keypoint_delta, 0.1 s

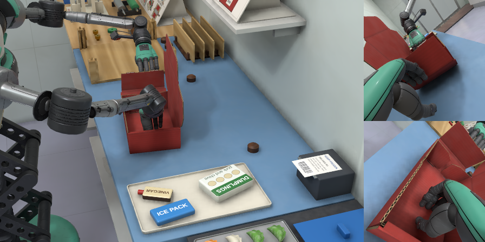R -114 958 1439, 7 100 2, -22 0 97, 22, tips 15 29 123, 21 64 124, 4 68 125, -13 69 122, -27 71 109. L -146 908 1714, 7 93 -37, -16 38 91, 52, tips 15 -13 125, 21 -80 126, 4 -79 125, -12 -81 122, -28 -83 109. Base. Camera 975, -1 53 85, 100 1 0

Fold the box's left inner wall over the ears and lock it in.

R501520497499500493497501502t500497501i500504501m500500500r500500500l499501500 L506499484503499480504482478t500499500i500500500m500499500r500500500 B500500500
